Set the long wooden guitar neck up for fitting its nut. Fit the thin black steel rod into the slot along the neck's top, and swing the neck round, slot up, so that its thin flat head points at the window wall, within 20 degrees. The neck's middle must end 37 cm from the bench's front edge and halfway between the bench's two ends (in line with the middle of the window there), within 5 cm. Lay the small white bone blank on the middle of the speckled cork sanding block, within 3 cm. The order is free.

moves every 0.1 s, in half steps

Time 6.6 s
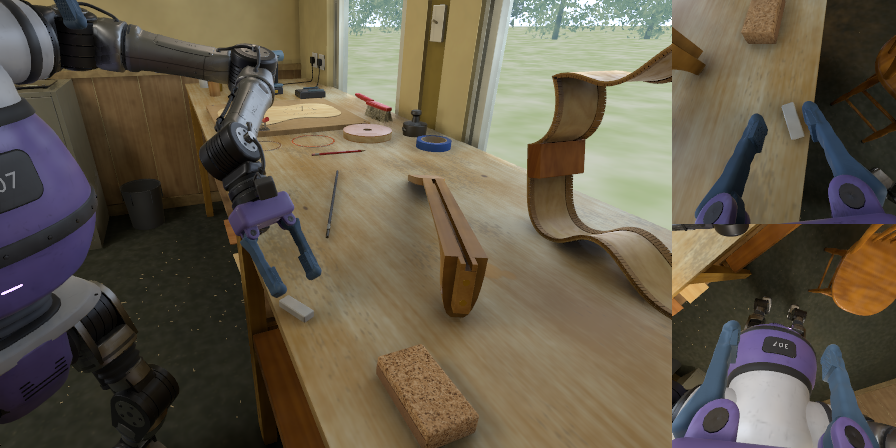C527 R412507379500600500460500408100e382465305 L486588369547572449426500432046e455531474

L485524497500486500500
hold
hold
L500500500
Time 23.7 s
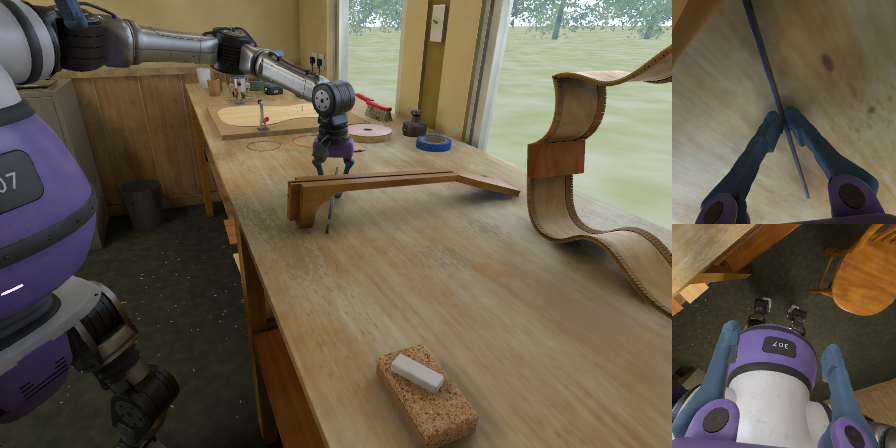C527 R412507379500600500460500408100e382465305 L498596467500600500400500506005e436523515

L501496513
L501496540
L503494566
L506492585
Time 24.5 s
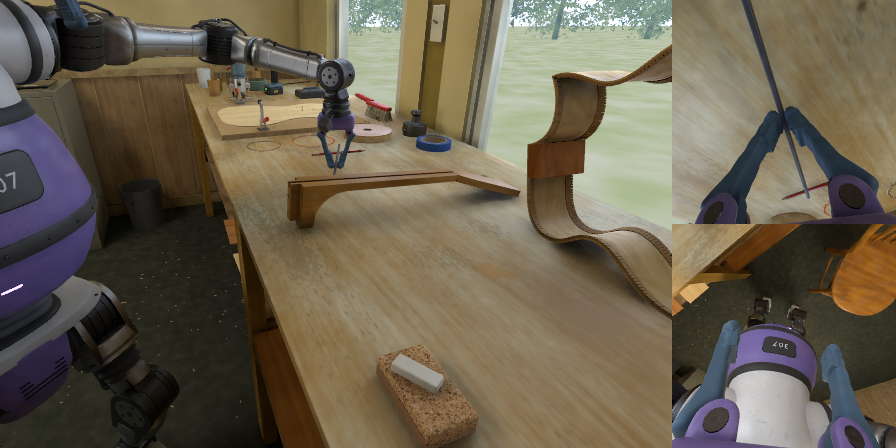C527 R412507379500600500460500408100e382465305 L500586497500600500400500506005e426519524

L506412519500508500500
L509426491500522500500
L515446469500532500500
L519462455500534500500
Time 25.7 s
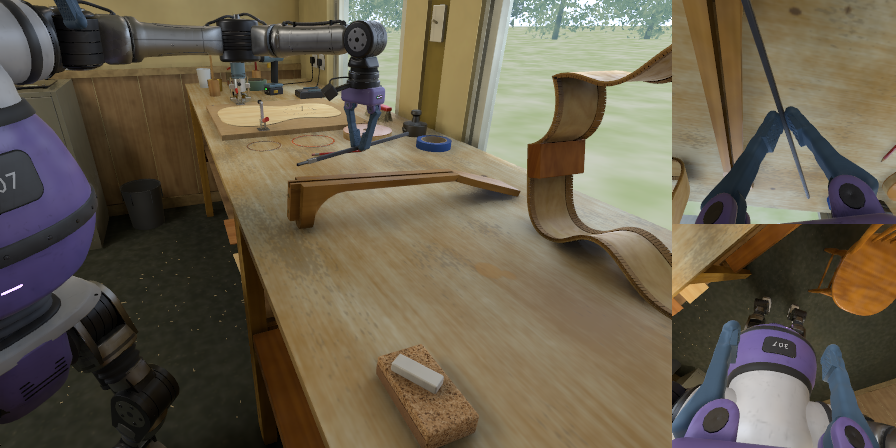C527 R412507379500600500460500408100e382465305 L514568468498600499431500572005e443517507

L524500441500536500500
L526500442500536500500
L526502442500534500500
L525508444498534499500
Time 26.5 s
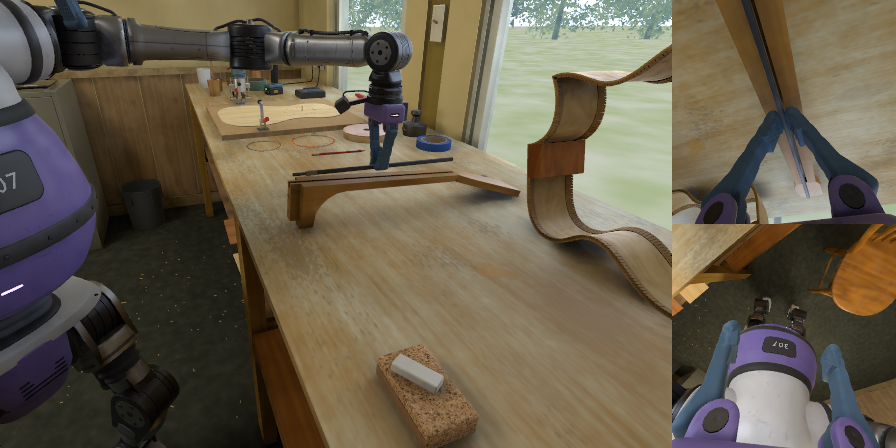C527 R412507379500600500460500408100e382465305 L522573449497600499463500593005e453519489

L500500500
hold
L500500500
L500502500
L498506499
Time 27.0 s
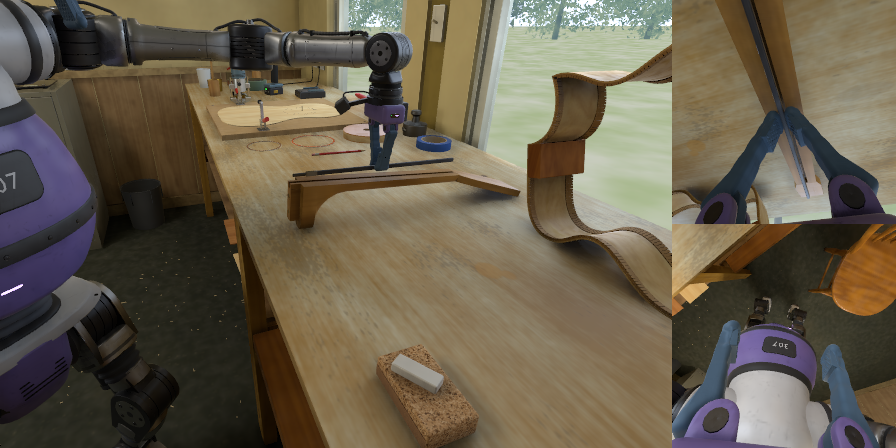C527 R412507379500600500460500408100e382465305 L522573449497600499463500593005e453519489

L498510499
L498510499
L500510500
L500508500
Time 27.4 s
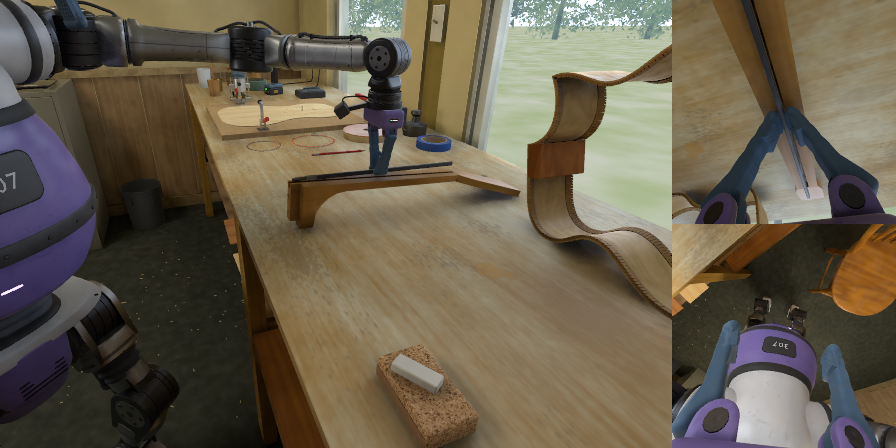C527 R412507379500600500460500408100e382465305 L521575449497600499463500593005e453520489

L498508499
L498506499
L500504500
hold
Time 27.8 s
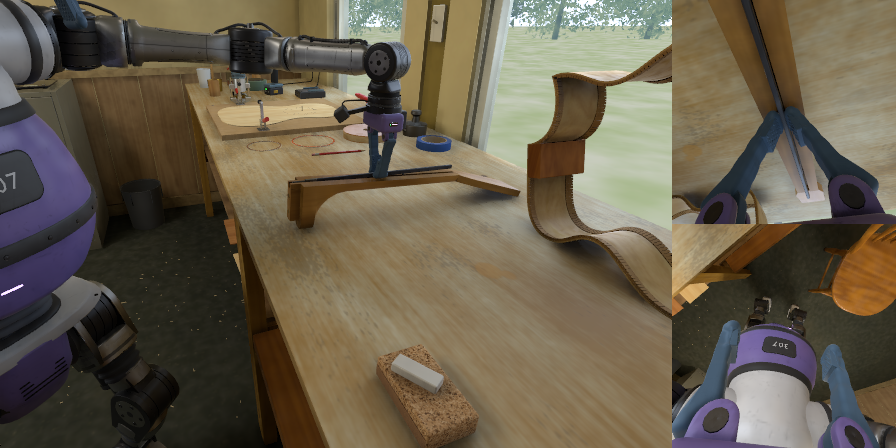C527 R412507379500600500460500408100e382465305 L521577449497600499463500593005e453521489

L500500500
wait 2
L500500500499500502507
hold
L500500500500500500500
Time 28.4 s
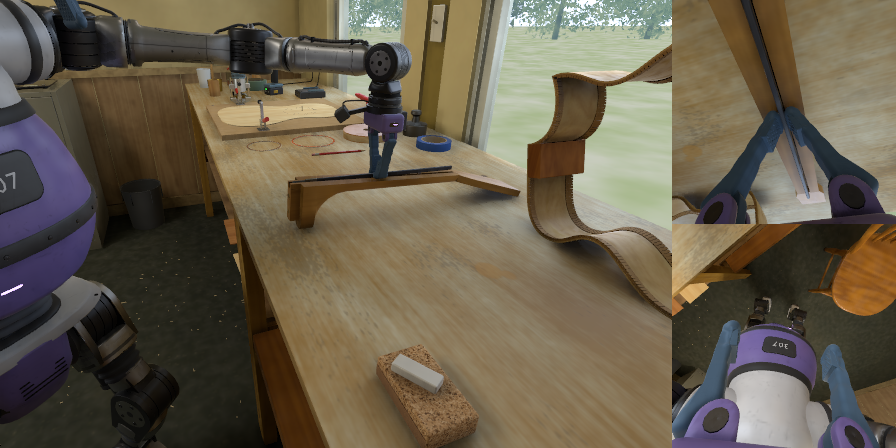C527 R412507379500600500460500408100e382465305 L521577449496600498464500593006e453521488

hold
hold
hold
L497488500500500500540
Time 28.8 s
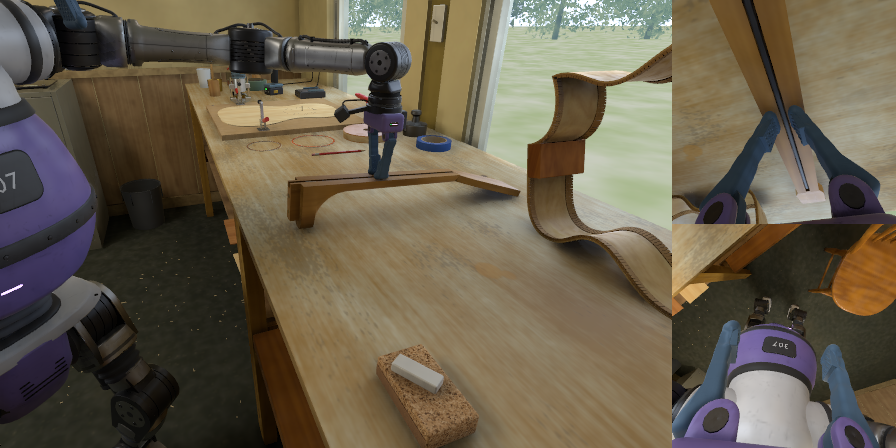C527 R412507379500600500460500408100e382465305 L521577449497600499463500593018e453521488

L492464501500500500540e496478512
L474444502500500500540
L449436503500500500540
L432440506500500500533
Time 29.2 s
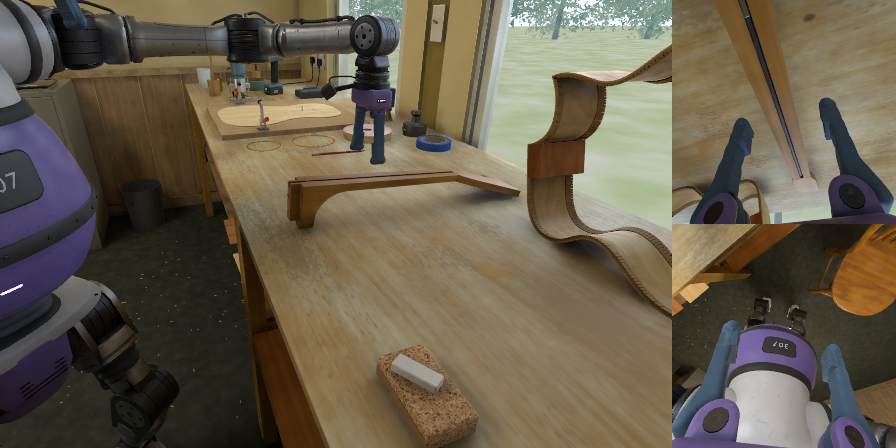C527 R412507379500600500460500408100e382465305 L515566449497600499463500593083e450516495

L426448504
L432460503
L446470504
L466482503
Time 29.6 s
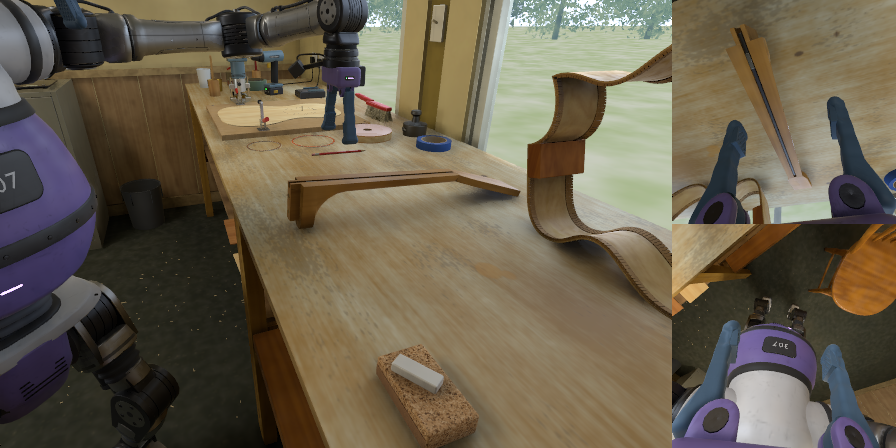C527 R412507379500600500460500408100e382465305 L501557450498600499463500593100e444514505

L486492500
hold
hold
hold
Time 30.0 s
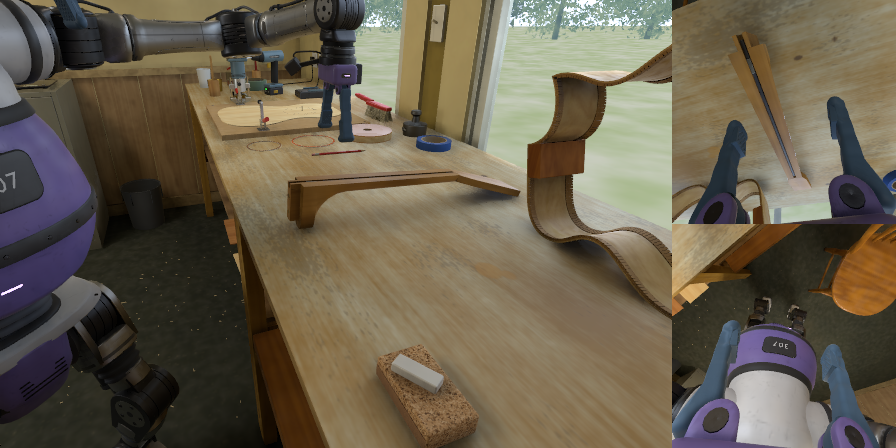C527 R412507379500600500460500408100e382465305 L499556450497600499463500593100e444514506

hold
hold
hold
hold
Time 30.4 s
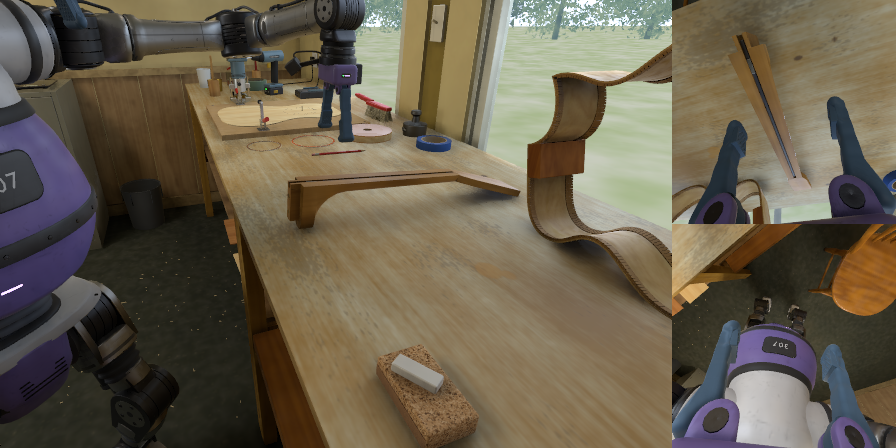C527 R412507379500600500460500408100e382465305 L499556450497600499463500593100e444514506

hold
hold
hold
hold
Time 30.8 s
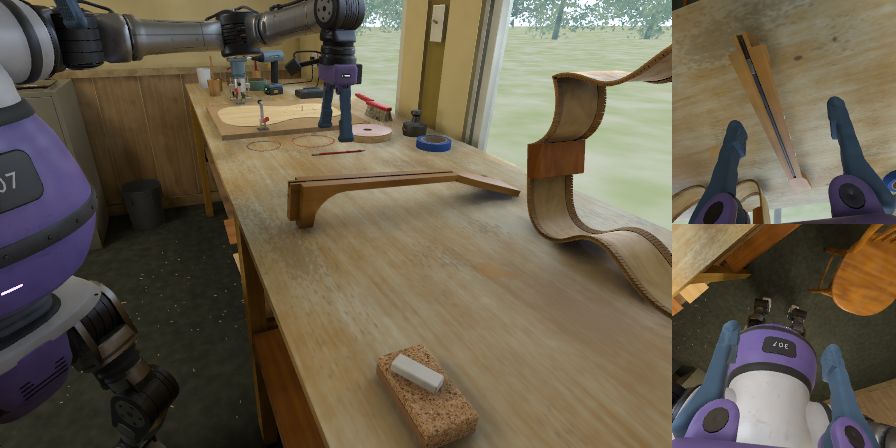C527 R412507379500600500460500408100e382465305 L499556450497600499463500593100e444514506

done
